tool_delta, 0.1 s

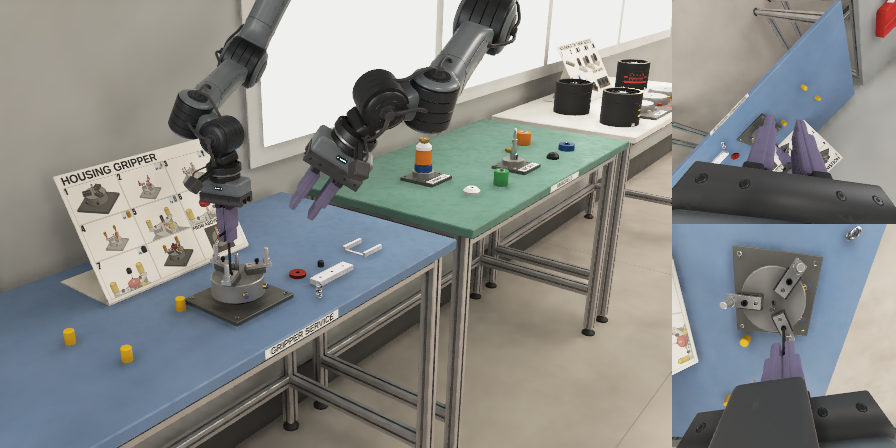R -227 555 1380, 0 100 0, 92 0 -39, 4. L -53 381 1072, -55 82 15, -83 -55 -4, 22. Base. Camera 727, 0 36 93, 100 1 0

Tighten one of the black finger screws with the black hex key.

R500500503500500500499 L500500500 B500500500
